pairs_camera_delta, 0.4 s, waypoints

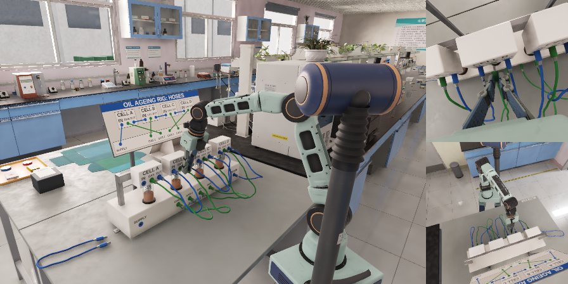R -111 111 1148, -25 81 53, 68 -24 69, 12. Base. Camera 727, 2 -94 -34

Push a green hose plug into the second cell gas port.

position x=-12 y=-4 z=+13 rotation rx=+0.1 ry=-0.1 rz=+0.2 grip=-12 | base forward=+0 left=+0 turn_left=+0.0
